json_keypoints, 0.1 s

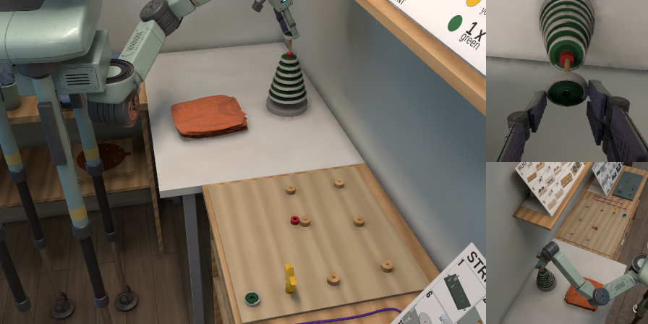R 760 301 1086, 40 9 -91, -21 98 0, 46. Base. Camera 450 -1233 1728, 8 80 -60, 99 -10 0
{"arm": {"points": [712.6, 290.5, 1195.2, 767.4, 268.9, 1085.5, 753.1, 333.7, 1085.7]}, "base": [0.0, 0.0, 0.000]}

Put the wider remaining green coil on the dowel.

{"arm": {"points": [712.7, 290.9, 1185.1, 766.3, 274.3, 1075.4, 754.2, 328.9, 1075.5]}, "base": [0.1, 0.0, 0.000]}
